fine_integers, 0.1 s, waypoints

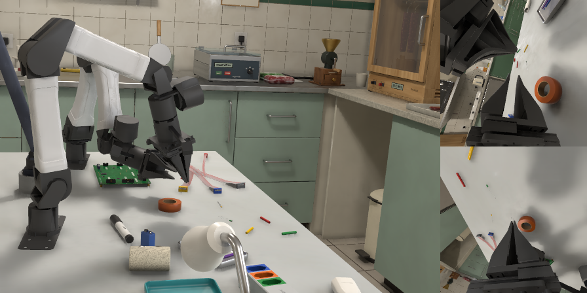R 364 -203 900, 25 21 -95, -88 -37 -31, 2. L 333 -136 889, 82 -55 -16, -25 -10 -96, 15. Camera 262 -1534 1277, 13 97 -22, 99 -12 6
36375,-20297,89984,-23643,15443,-1347,190,33268,-13618,88940,-11792,17142,-16539,1529

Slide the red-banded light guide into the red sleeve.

35386,-18739,89912,-23645,15440,-1346,0,33284,-13587,88921,-11816,17081,-16535,1454
